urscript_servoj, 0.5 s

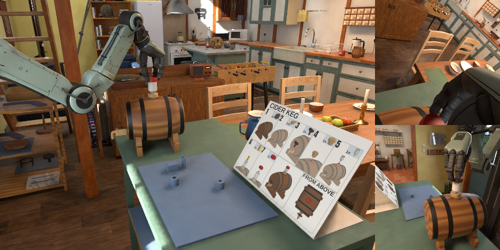R joints -18 45 98 8 -106 -8, 700 254 327, 0 0 -100, 86 52 0, 37, tips 20 27 149, 31 84 150, 8 83 150, -13 52 68. Torso joints 748. Camera 316 -917 569, 40 84 -36, 90 -43 -1
servoj([-0.3196, 0.7797, 1.7040, 0.1395, -1.8481, -0.1422])
rq_move(173)
set_thumb([0.020, 0.027, 0.149])
set_index([0.031, 0.084, 0.150])
set_middle([0.008, 0.083, 0.150])
set_ring([-0.013, 0.052, 0.068])
set_torso([0.748])

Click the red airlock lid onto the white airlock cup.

servoj([-0.3194, 0.7753, 1.7059, 0.1393, -1.8439, -0.1435])
rq_move(170)
set_thumb([0.020, 0.026, 0.149])
set_index([0.031, 0.085, 0.150])
set_middle([0.008, 0.084, 0.150])
